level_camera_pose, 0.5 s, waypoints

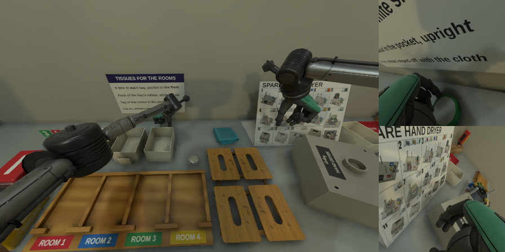R 346 287 350, 0 100 0, 98 0 19, 34, tips 15 22 124, 23 71 125, 7 72 126, -10 40 66, -21 39 60. L -133 469 538, 0 100 0, 74 0 -68, 33, tips 15 -15 124, 15 -83 125, 6 -44 70, -10 -40 62, -21 -40 55. Base. Camera 483, 0 66 75, 100 0 0
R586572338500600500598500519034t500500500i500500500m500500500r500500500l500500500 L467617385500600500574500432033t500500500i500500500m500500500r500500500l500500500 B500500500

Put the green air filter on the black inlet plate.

R586572338500600500598500519035 L468611384500600500574500432018t501486498i501515498m500500495r500499495l500499497
